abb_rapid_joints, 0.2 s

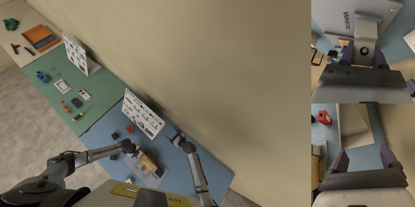R joints -19 10 -14 95 58 -39 110, 324 -98 960, 48 66 -58, 81 -59 0, 80. L joints -1 38 -65 97 42 -52 -73, 142 140 889, -21 -35 -91, 86 -52 0, 45. Torso joints 679. Base. Head 10 68. Camera 216 10 1803, 37 7 -93, 17 -98 0
T_ROB_R: MoveAbsJ [-19.3,10.2,-14.5,95.4,57.8,-39.2,109.9], vmax, fine, tool0;
T_ROB_R: g_MoveTo 79.7;
T_ROB_L: MoveAbsJ [-1.3,37.8,-65.3,97.3,41.5,-52.3,-72.6], vmax, fine, tool0;
T_ROB_L: g_MoveTo 44.6;
Set_torso [679.2];
Set_base [0.0,0.0,0.0];
Set_head [10.0,68.0];

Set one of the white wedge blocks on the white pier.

T_ROB_L: MoveAbsJ [-1.2,37.6,-65.4,96.7,41.6,-52.0,-72.9], vmax, fine, tool0;
T_ROB_L: g_MoveTo 34.8;
